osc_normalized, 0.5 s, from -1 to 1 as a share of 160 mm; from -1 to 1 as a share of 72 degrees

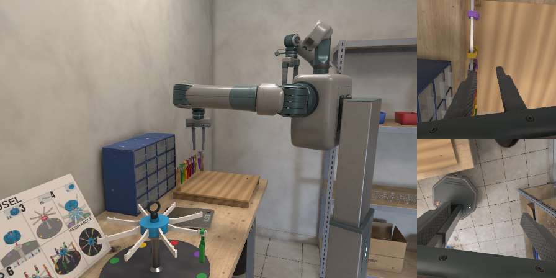R 338 -354 547, 0 0 -100, 0 -100 0, 128. L 661 77 223, -1 1 -100, -84 -54 1, 36. Base. Camera -336 1221 571, 62 -76 -19, -78 -63 0

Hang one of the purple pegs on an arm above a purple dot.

[0.001, -0.003, -0.001, 0.000, 0.000, 0.000, -1.00, 0.319, -0.401, -0.075, -0.001, 0.004, -0.118, 0.44, 0.000, 0.000, 0.000]
